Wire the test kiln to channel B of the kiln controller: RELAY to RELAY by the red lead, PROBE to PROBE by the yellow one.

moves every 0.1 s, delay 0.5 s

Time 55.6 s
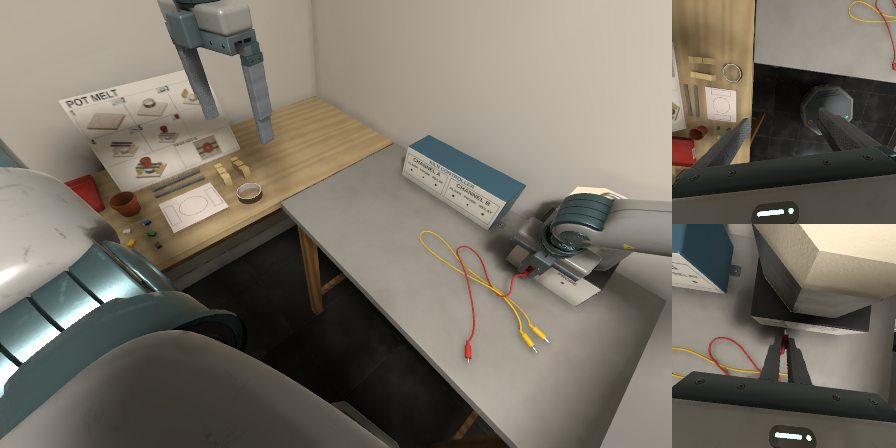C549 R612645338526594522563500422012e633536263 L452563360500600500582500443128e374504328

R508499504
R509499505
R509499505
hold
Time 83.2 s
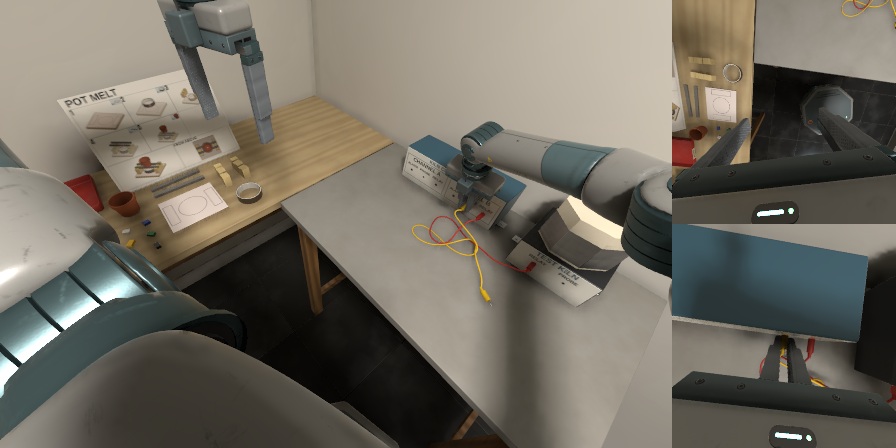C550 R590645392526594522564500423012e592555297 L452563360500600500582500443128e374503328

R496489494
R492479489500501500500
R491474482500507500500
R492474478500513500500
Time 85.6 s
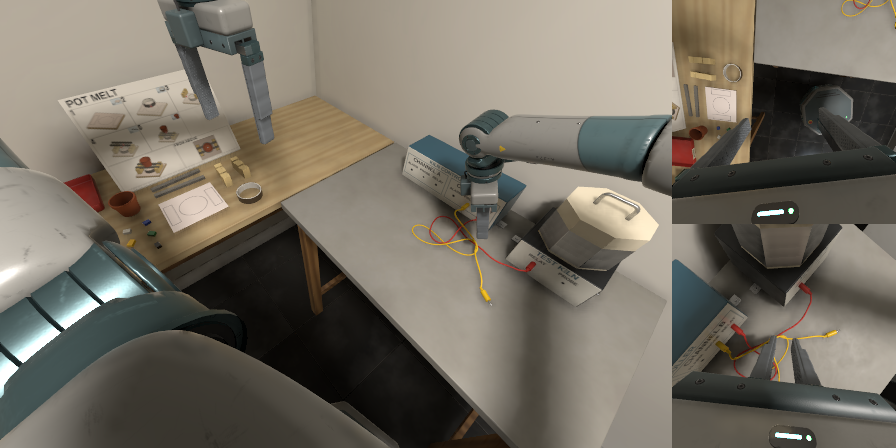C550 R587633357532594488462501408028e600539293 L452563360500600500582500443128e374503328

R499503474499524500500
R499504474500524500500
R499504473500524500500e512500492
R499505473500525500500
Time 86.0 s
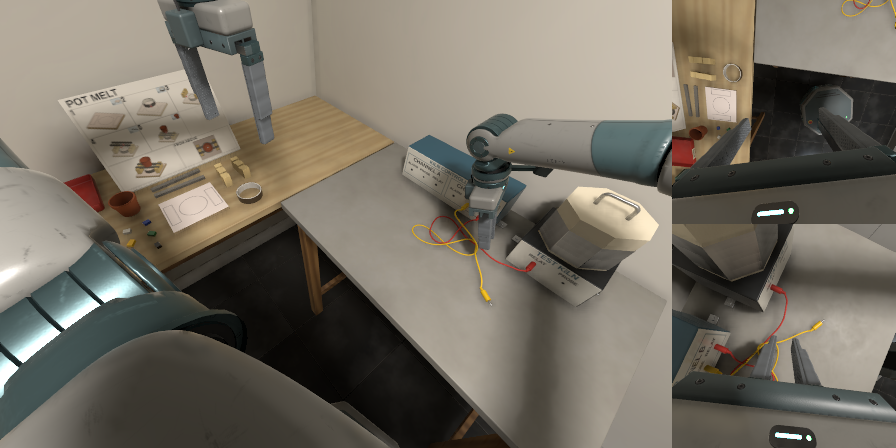C550 R587633349527594479438501422028e603539291 L452563360500600500582500443128e374503328

R499506473500524500500
R499507473500524500500
R499509474500522501500
R499510476500520501500
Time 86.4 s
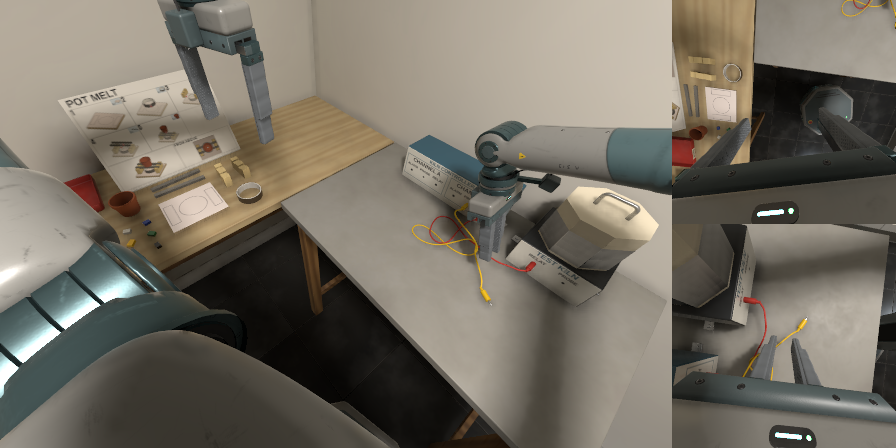C550 R586635341520594473419500442028e608539288 L452563360500600500582500443128e374503328

R499511480500515500500
R500511484500510500500
R500508489
hold
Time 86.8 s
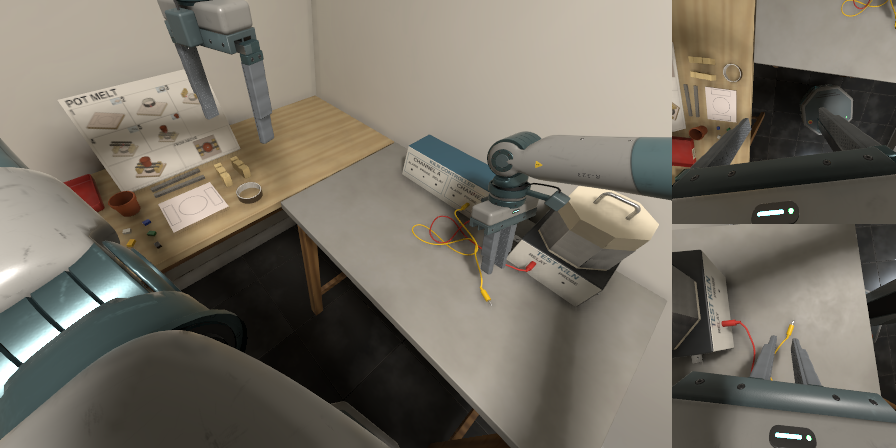C550 R586637333512594468406501466028e613539284 L452562360500600500582500443128e374503328

hold
hold
hold
R500508499
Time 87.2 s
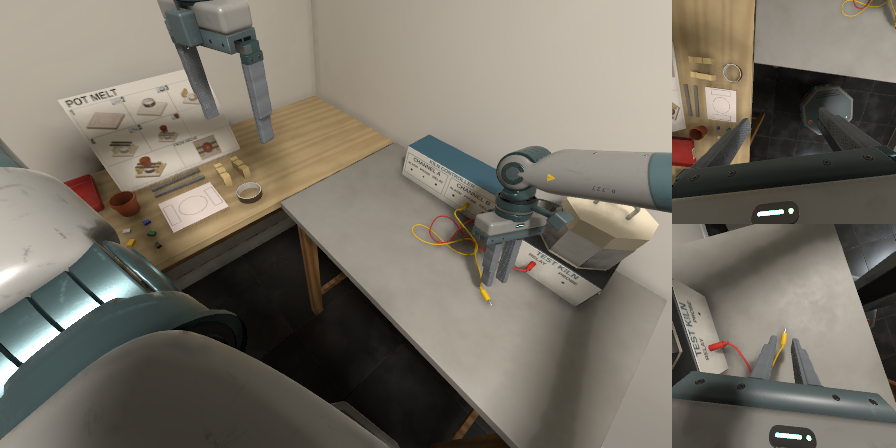C549 R586641328507594467402500479028e617541281 L452562360500600500582500443128e374503328

R500518499
R500527499500501500500
R500530499
R500526499
R500519499
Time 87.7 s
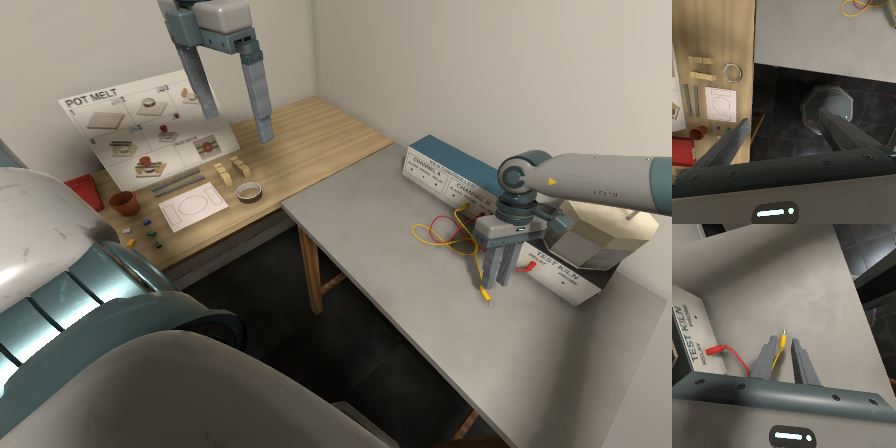C549 R586642327507594467402500480028e617541281 L452562360500600500582500443128e374503328

R500510499
hold
hold
R500500498500500500473
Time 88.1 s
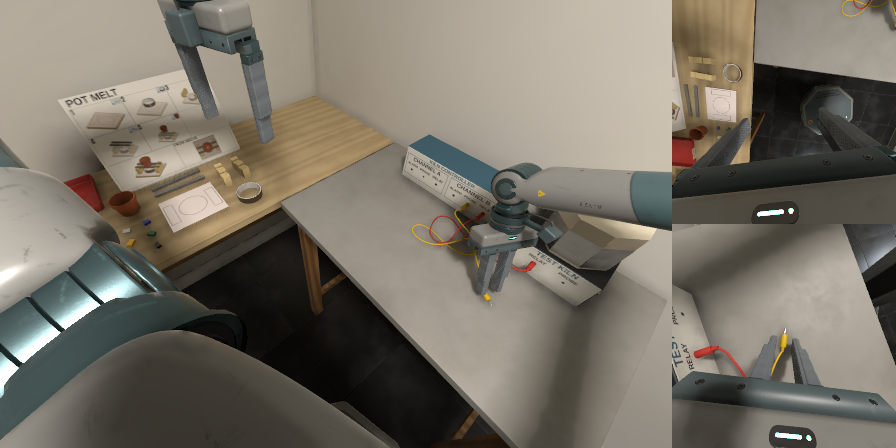C550 R586651327507594466402500480028e616548283 L452562360500600500582500443128e374503328

hold
hold
hold
hold
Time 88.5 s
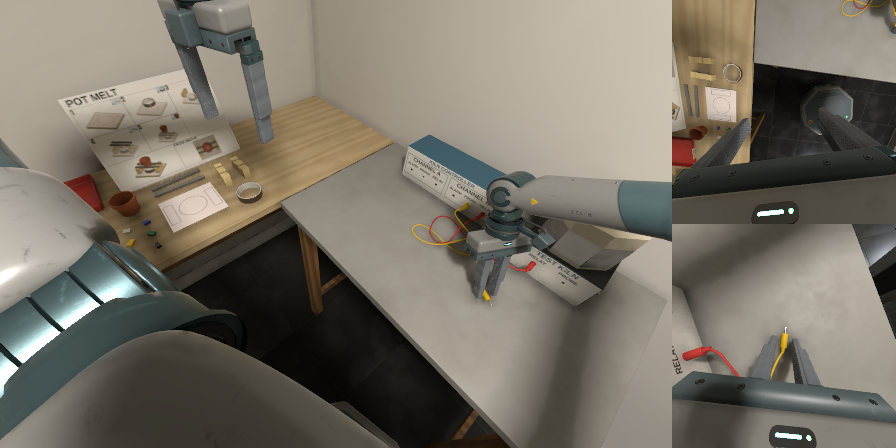C549 R586654327507594467402500480028e616550283 L452562360500600500582500443128e374503328

hold
R501493498500497500500
R502486497500494500500
R504479497500488500500
R505477496500483500500
R506476496500479500500e500479498
R507477495500477500500
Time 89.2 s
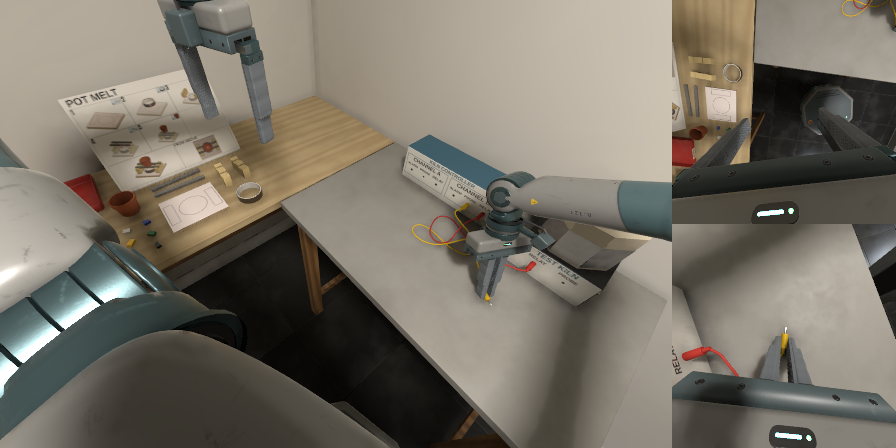C550 R586654327507594466402500480012e616549283 L452562360500600500582500443128e374503328

R508478493500476500500
R508479492500476500500
R510481491500476500500
R510483491499476500500
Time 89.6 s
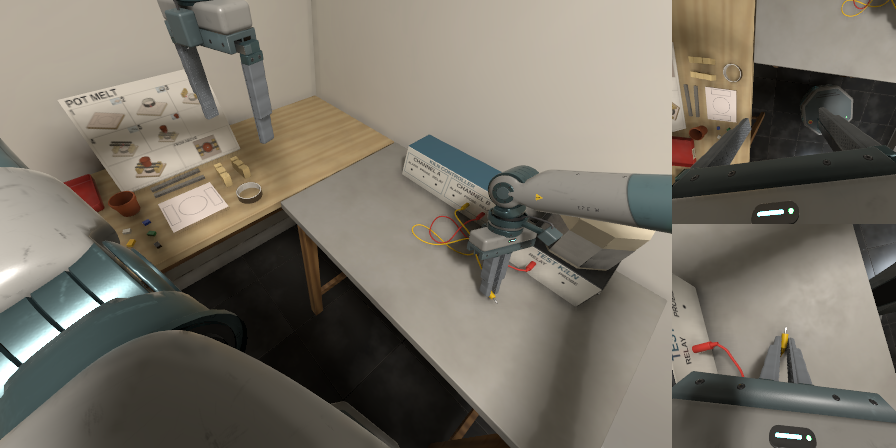C549 R587648327511594468406500467012e616544282 L452562360500600500582500443128e374503328

R512485490499476500500
R512487489499476500500
R513490487500476500500
R513493487500476500500
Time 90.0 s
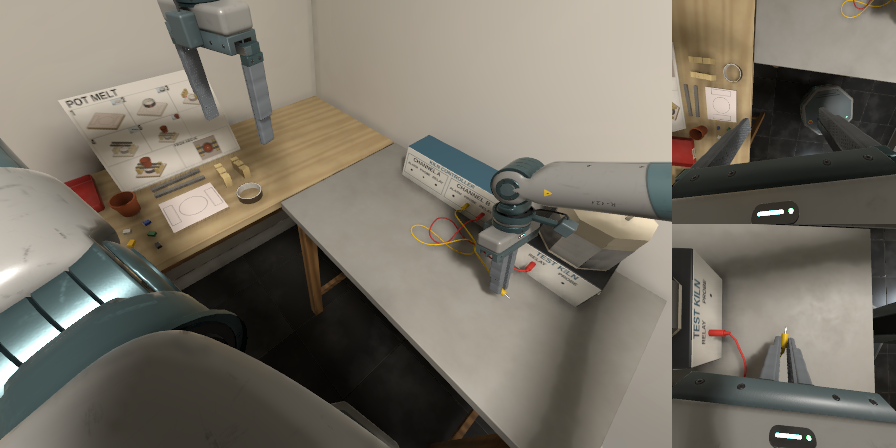C550 R589641325520594473418500443012e618537280 L452563360500600500582500443128e374504328

R514495486500476500500
R514498486500476500500e512492485
R514499487500476500500e512492484
R513500487500476500500e513493483
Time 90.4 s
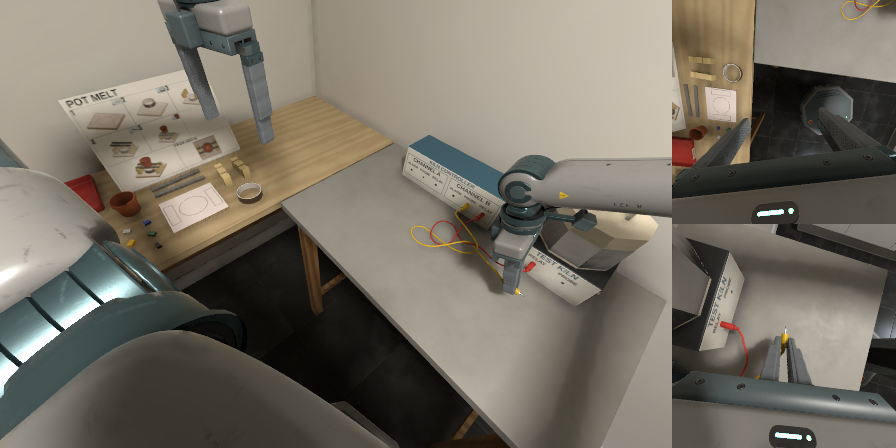C550 R593637322527594478437500422012e621533276 L452563360500600500582500443128e374504328

R513501487500476500500e513496483
R514502488500476500500e514498482
R515503489500476500500e514497481
R516504490500476500500
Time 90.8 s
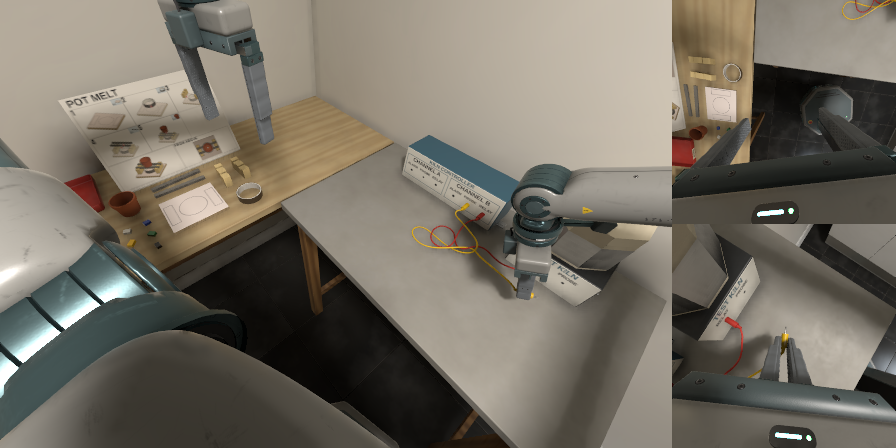C549 R598636318532594487461500408012e626530270 L452563360500600500582500443128e374504328

R516504492500476500500
R516506495500476501500e519509476
R517507498500476500500e521518475
R517509501500476500500
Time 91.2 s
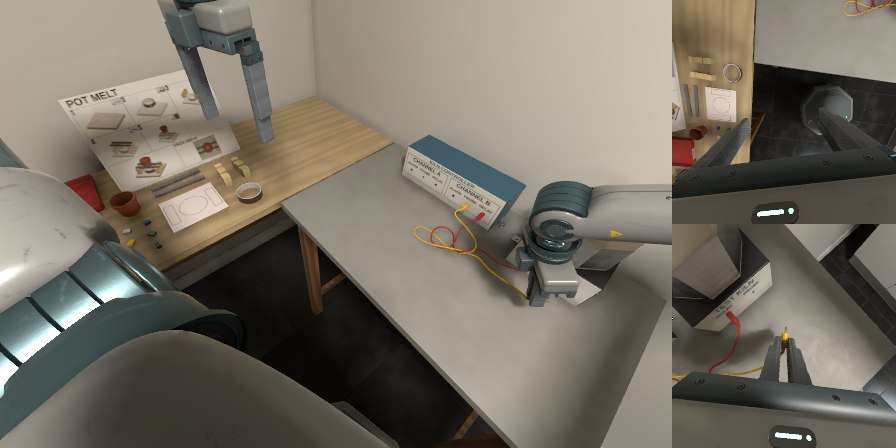C549 R602636315534594496487500401012e630528264 L452563360500600500582500443128e374504328

R517510506500476500500
R516510510500476500500
R515510513501476500500e511514484
R515510513501477500500e513519481
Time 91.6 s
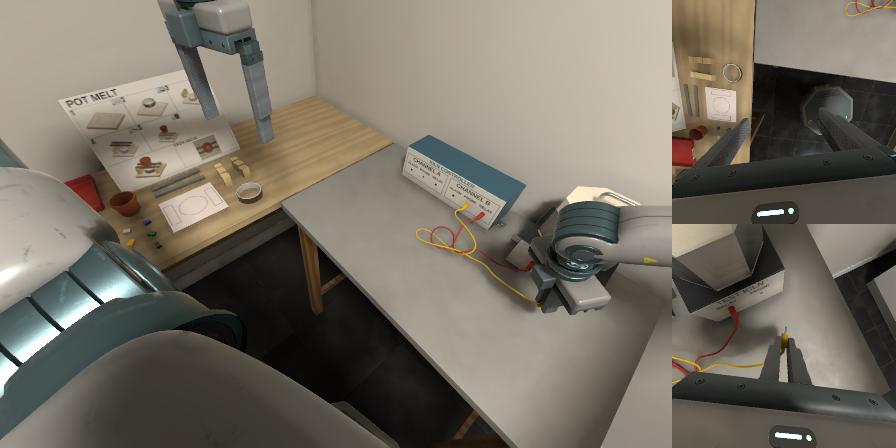C549 R607638313534594505515500401012e636530257 L452563360500600500582500443128e374504328

R514509512501479500500e510518485
R513506510501483500500e507512489
R512503510501489500500e503506495
R512501509e502503497
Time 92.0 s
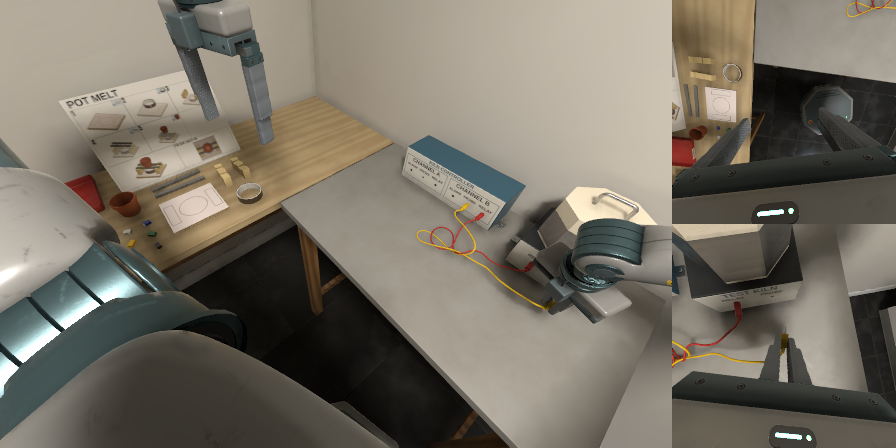C549 R613642316530594515544500410012e640534251 L452563360500600500582500443128e373504329

R510500508500498500500
R509499506
R507499504
R505499502
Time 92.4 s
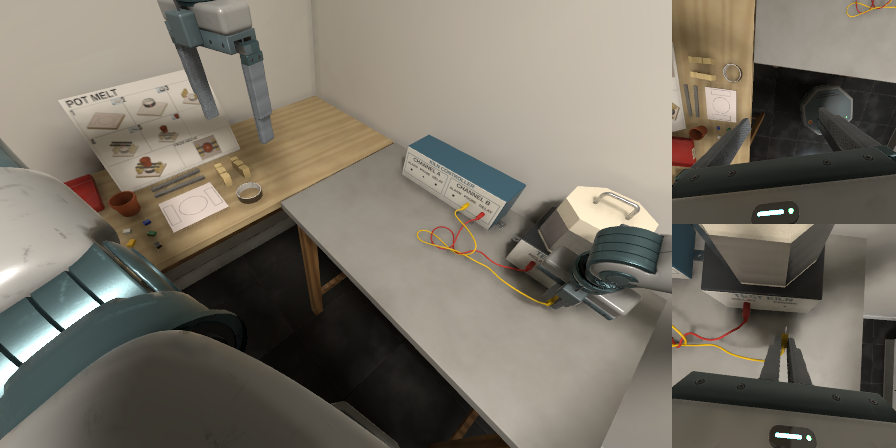C549 R617644320527594521561500421012e643538246 L452562360500600500582500443128e373504329

R503499501
hold
hold
hold
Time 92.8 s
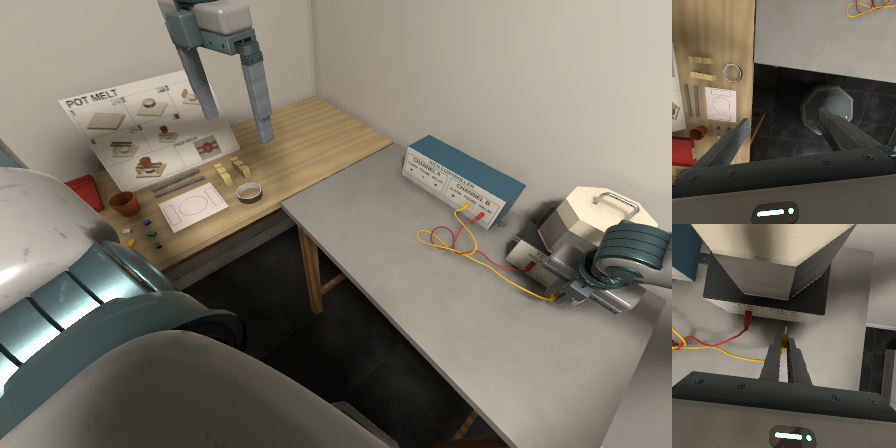C549 R620645322526594522563500422012e643539246 L452563360500600500582500443128e373504328

hold
R501499500
R502499502
R503499503
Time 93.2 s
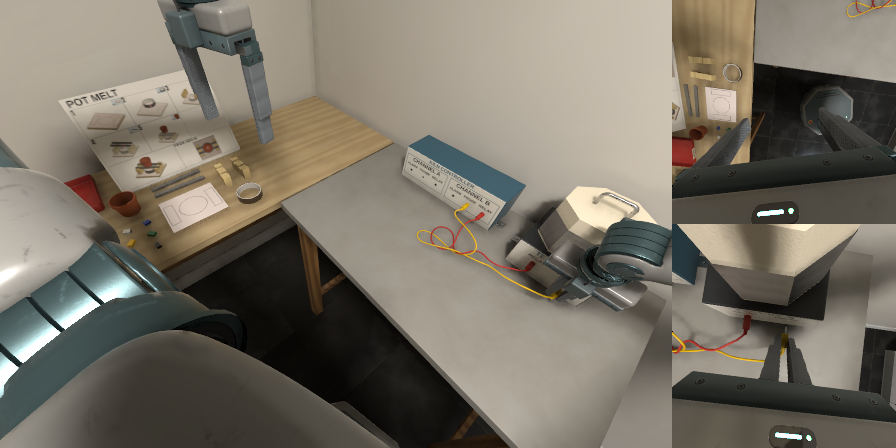C549 R621644323526594522563500422012e643539246 L452563360500600500582500443128e373504328

R504499503
R505499503
R506499504
R506499504
R506499504
R507499504
